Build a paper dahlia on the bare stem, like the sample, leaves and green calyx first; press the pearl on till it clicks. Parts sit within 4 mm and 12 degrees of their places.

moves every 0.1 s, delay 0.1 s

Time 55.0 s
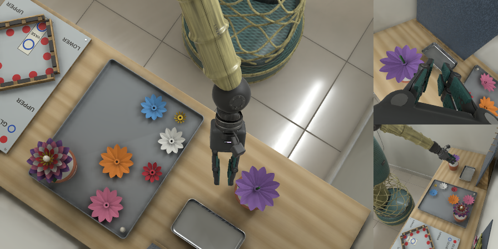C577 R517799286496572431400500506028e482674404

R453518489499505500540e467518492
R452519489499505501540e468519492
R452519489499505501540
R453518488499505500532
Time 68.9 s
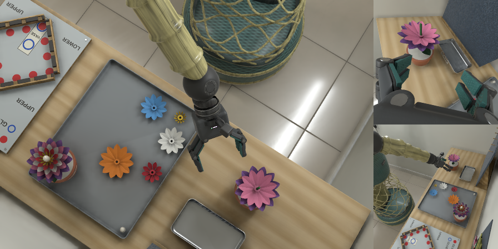C577 R516812301526570434407499462106e444690408

R459526520502485500500e446530520
R460525520502486501500e460522519
R463523518501487501500
R468520516501489500500
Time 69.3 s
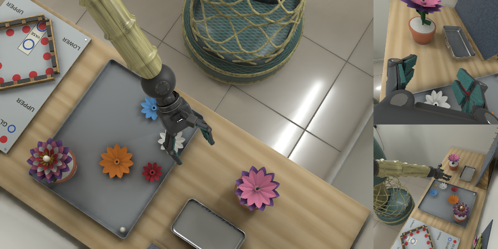C577 R498823310539572442418500443091e424700416

R476516512501493500500
R484510507
R493505503500499501500
R498501501
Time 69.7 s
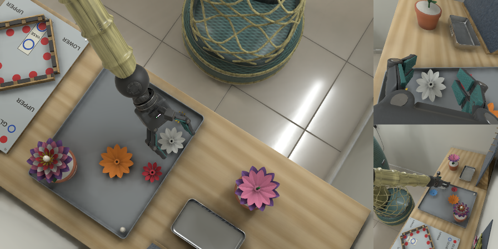C577 R489829314545572446423500436091e420703419

hold
hold
R501500500
hold
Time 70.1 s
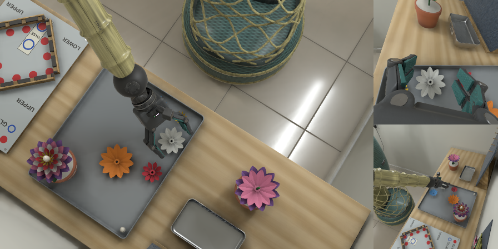C577 R489829314544572446423500436091e421702419

hold
hold
R501500500
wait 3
R501503500
R502508500
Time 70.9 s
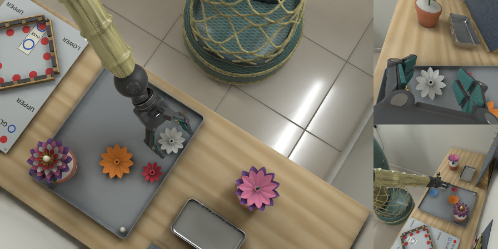C577 R489829314544572446423500436091e421703418

R502511499
R501512499
R501510500
R501507501
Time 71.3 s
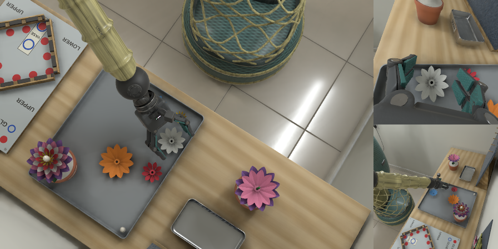C577 R490834314544572447423500436091e419708417

R500504501
hold
hold
R501500500500500500492
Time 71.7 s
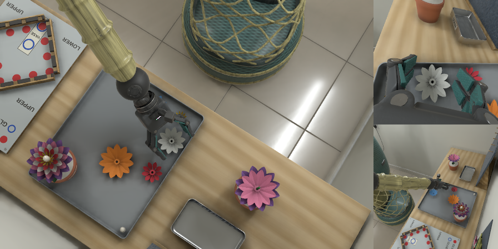C577 R490835314544572446423500436091e418709416

hold
hold
hold
R500499500500500500496
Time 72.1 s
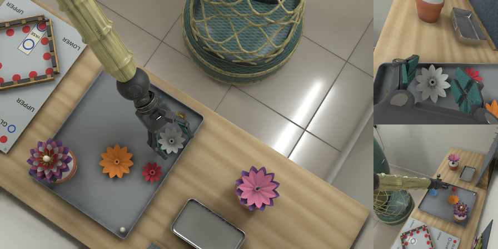C577 R490836314544572446423500436083e418709416

hold
hold
hold
R500492500
R500483500
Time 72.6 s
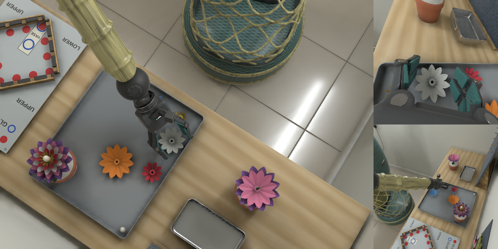C577 R490835314544572447423500436079e418708417

R501470500
R502462500
R502462500
R502466499501501500500
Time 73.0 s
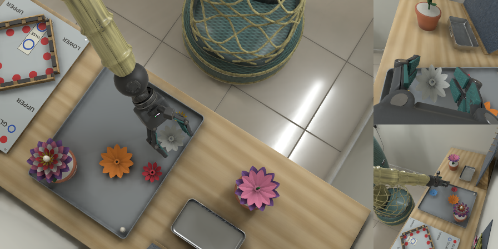C577 R490822314544572446423500436079e426694421

R503471497501503500500
R505474496500505500500
R509476495500506500500
R510477493500506500500
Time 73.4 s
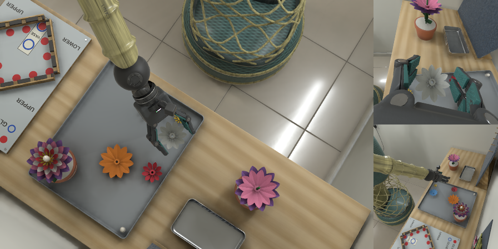C577 R491810313542572444420500440079e434683424

R513479491500506500500
R516480490500507500500
R518483488500507500500
R519485487500507500500
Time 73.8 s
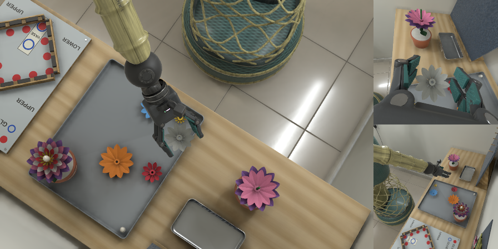C577 R497801309536572441414501449079e444676423

R522487485500508501500
R524488484500508501500
R527490482500508500500
R529492480500509500500
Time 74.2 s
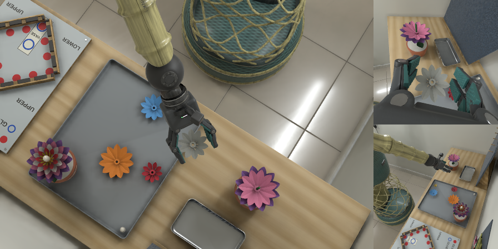C577 R507795302529572437409500459079e458671418

R534494477500510500500
R539493474499512500500e545498480
R543493472499513500500e556497480
R543493471500513500500e562498482
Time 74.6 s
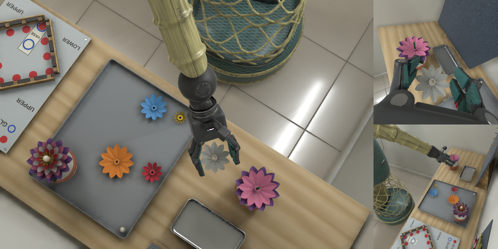C577 R521792292518572433403500474079e480669410

R542494472500513500500e559502483
R539496475500512500500e553506485
R532500479499510500500e540509486
R525503483499508500500e527511487
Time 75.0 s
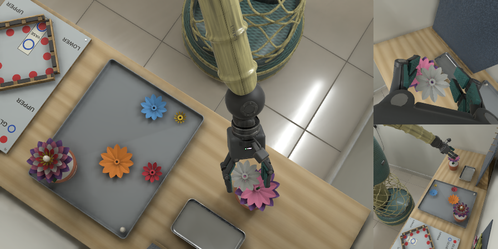C577 R539790280506572431400500492079e503671404

R515506489e512511489
R508506494e500509491
R503504498
R500501499
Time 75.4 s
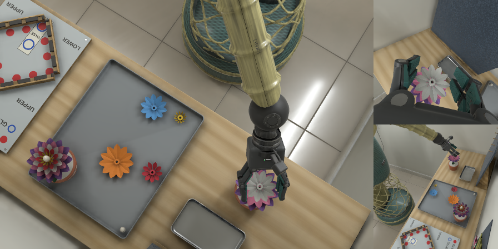C577 R545793276502572431400500497079e505675400

hold
hold
hold
hold
R499499500
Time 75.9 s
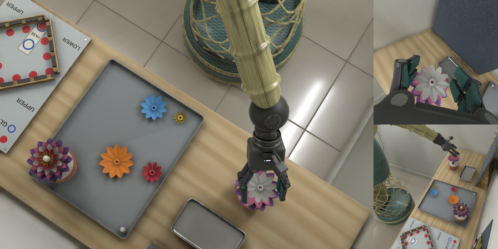C577 R545793276502572431400500497079e505675400

hold
hold
hold
R500500501
R500501501
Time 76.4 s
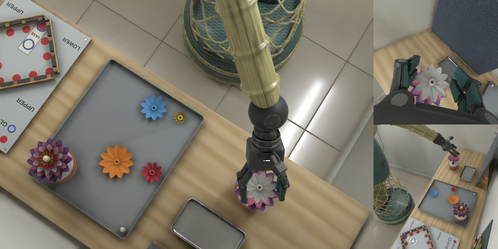C577 R544793276502572431400500497079e505674400

R500502500
R500503500
R500503500
R500503500
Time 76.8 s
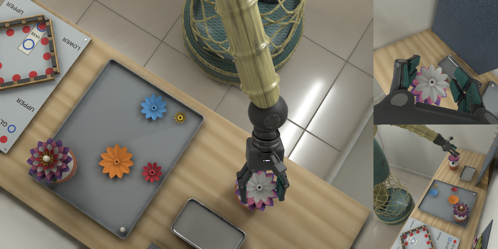C577 R544794276502572431400500497079e505675399

R500502500
R500502500
R500503500
R500503500
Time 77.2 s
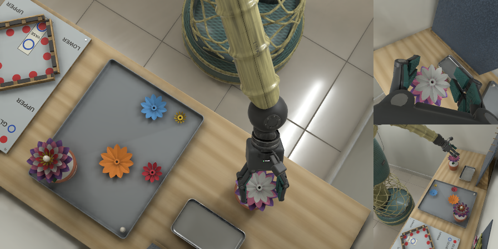C577 R544795276502572431400500497079e506675399

R499502500
hold
hold
hold
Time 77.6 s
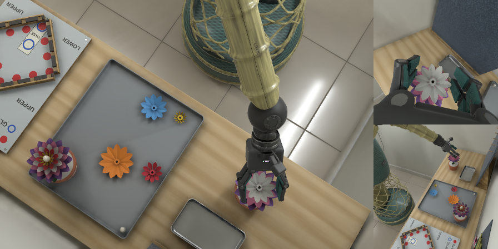C577 R544796276502572431400501497079e506676399

R500499500
R501498500
R500498500500500498500
R500499500501500496500
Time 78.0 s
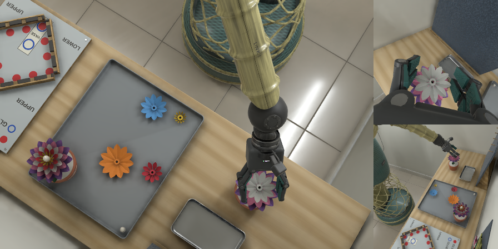C577 R544795276503572431400502497079e505675399

R499499500501500494500
R499499500500500494500
R499499500500500494500
R499500500501500494500
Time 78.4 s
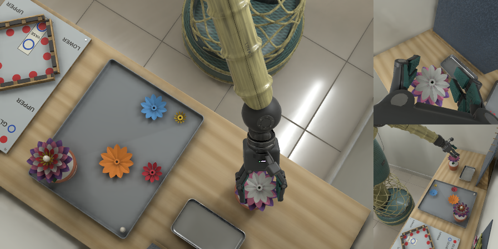C577 R544795276509572431401510497079e500676399

Re487503499
hold
hold
hold
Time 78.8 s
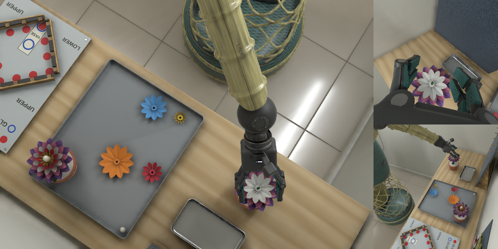C577 R544795276511572432401513497079e497677398

hold
R498494505
R497489510
R495487513499499500500
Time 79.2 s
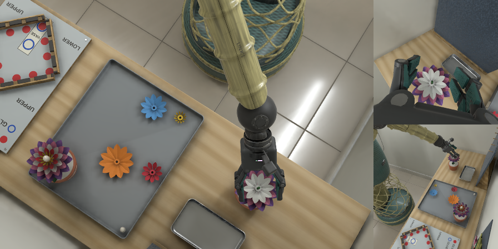C577 R543793278511572431401513497079e496674401

R493490513
R488495511500498501500
R483500510
R478505509500497501500
